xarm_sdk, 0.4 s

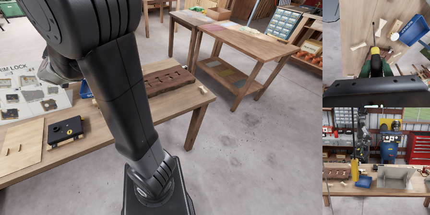R 459 198 261, 44 -22 -87, 69 71 17, 32. Base. Camera -91 -9 663, 66 -9 -74, -13 -99 0
arm.set_servo_cartesian([459.4, 197.9, 261.1, 169.1, 27.9, 130.8])
arm.set_gripper_position(251)
base.move(0.0, 0.0, 0.0)

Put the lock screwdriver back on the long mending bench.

arm.set_servo_cartesian([486.4, 97.1, 240.3, 167.4, 14.3, 126.5])
arm.set_gripper_position(177)
base.move(0.1, -0.2, 0.0)
